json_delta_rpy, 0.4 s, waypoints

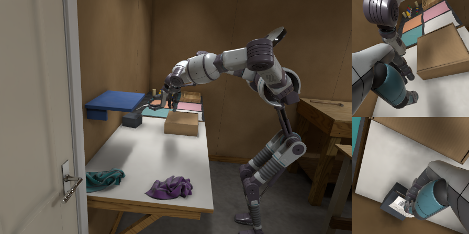R 885 -1 1015, 91 -15 -38, -38 7 -92, 0, tips 22 48 153, 30 65 154, 6 63 154. L 696 238 1077, 3 -6 -100, -34 94 -6, 28, tips 21 -34 153, 30 -83 154, 6 -83 154. Base. Camera 602 1715 1509, 5 -95 -32, -99 -7 7

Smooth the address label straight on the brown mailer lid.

{"right": {"position": {"x": -60.3, "y": -9.7, "z": 6.9}, "rotation": {"roll": -0.1, "pitch": -0.9, "yaw": -2.1}, "thumb": {"thumb_x": 1.5, "thumb_y": 7.5, "thumb_z": -2.2}, "index": {"index_x": -0.5, "index_y": -4.0, "index_z": -1.5}, "middle": {"middle_x": 0.4, "middle_y": -2.1, "middle_z": -0.8}}, "left": {"position": {"x": 0.0, "y": -19.4, "z": -1.7}, "rotation": {"roll": -2.2, "pitch": -0.5, "yaw": -3.4}, "grip": 0.25, "thumb": {"thumb_x": 0.1, "thumb_y": 0.9, "thumb_z": -0.5}, "index": {"index_x": 0.0, "index_y": -0.5, "index_z": 0.2}, "middle": {"middle_x": 0.3, "middle_y": -0.6, "middle_z": 0.2}}, "base": {"forward": 0.1, "left": 0.0, "turn_left": 0.0}}
